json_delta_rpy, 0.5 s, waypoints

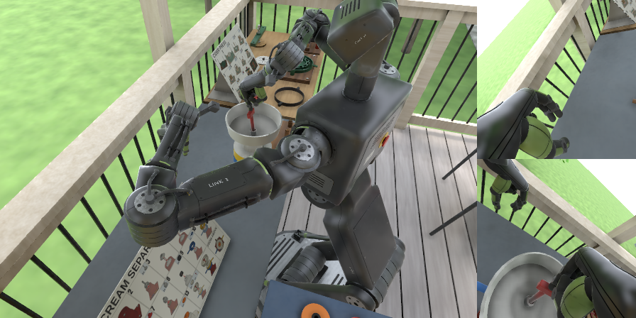R 341 12 373, 0 1 -100, 95 32 0, 0, tips 21 44 80, 18 46 124, 6 44 75, -10 40 66, -23 38 60. L 423 257 311, -1 0 -100, -98 18 1, 33, tips 15 -22 124, 23 -70 125, 6 -71 125, -10 -40 66, -21 -39 60. Base. Camera -175 636 964, 47 -51 -72, -74 -67 -1

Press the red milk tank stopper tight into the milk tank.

{"right": {"position": {"x": -7.0, "y": -5.8, "z": -3.9}, "rotation": {"roll": -0.5, "pitch": 0.1, "yaw": 0.1}, "thumb": {"thumb_x": 0.5, "thumb_y": 0.7, "thumb_z": 0.0}, "index": {"index_x": -1.1, "index_y": 5.4, "index_z": 1.8}, "middle": {"middle_x": 0.0, "middle_y": -0.1, "middle_z": 0.2}, "ring": {"ring_x": 0.0, "ring_y": 0.0, "ring_z": -0.1}, "little": {"little_x": -0.3, "little_y": 0.4, "little_z": 1.3}}, "left": {"position": {"x": 0.4, "y": -0.4, "z": -0.4}, "thumb": {"thumb_x": 0.2, "thumb_y": 0.0, "thumb_z": 0.0}, "index": {"index_x": 0.0, "index_y": 0.1, "index_z": 0.0}, "middle": {"middle_x": -0.1, "middle_y": -0.8, "middle_z": -0.1}, "ring": {"ring_x": 0.0, "ring_y": -0.1, "ring_z": -0.9}, "little": {"little_x": 0.3, "little_y": 0.1, "little_z": 0.1}}, "base": {"forward": 0.2, "left": 0.0, "turn_left": 0.0}}
